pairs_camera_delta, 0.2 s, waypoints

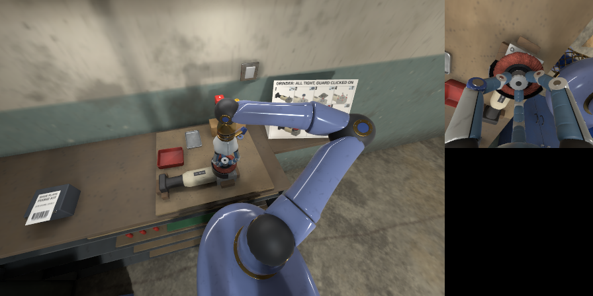R 9 50 669, -2 62 79, 19 78 -60, 27, tips 0 -23 147, 20 10 147, -17 10 146. Base. Head -14 52. Camera 694, 0 -62 -78

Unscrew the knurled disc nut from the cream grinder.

position x=+1 y=+0 z=-1 rotation rx=-0.3 ry=+0.6 rz=+0.4 grip=-14 thumb thumb_x=+0 thumb_y=+14 thumb_z=-6 index index_x=-16 index_y=-12 index_z=-10 middle middle_x=+16 middle_y=-6 middle_z=-9 | base forward=+0 left=+0 turn_left=+0.0 | head pan=-0.1 tilt=+0.0
